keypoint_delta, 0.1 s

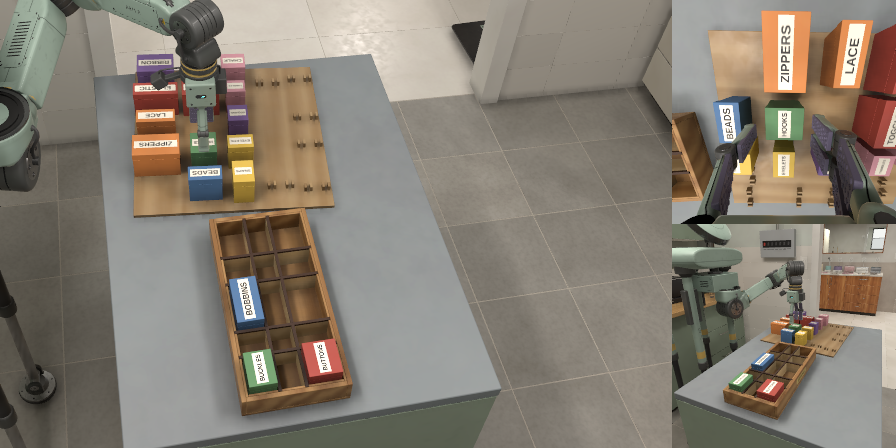R -159 1154 1189, 0 100 0, -15 0 99, 69. Base. Camera 2136, 6 76 64, 100 -8 0

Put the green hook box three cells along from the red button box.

R499512500500499500502499500 B500500500
